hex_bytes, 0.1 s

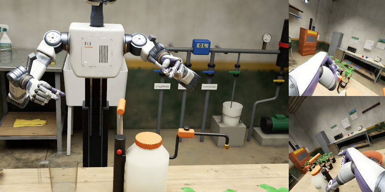R -301 512 1285, 93 36 -6, 2 -22 -98, 72, tips 15 -12 123, 16 105 124, 6 44 74, -10 40 67, -21 39 60. L 131 434 1367, -20 48 -85, -86 34 39, 0, tips 21 -44 81, 17 -48 125, 6 -43 74, -10 -40 67, -22 -38 59. Camera 904, 2 36 93, 100 -6 0

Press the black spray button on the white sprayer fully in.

7D58698F581D7B58574058008008008008008008008008008008008008008008007D97718CD7EA74E90EFFF800800800800800800800800800800800800800800800
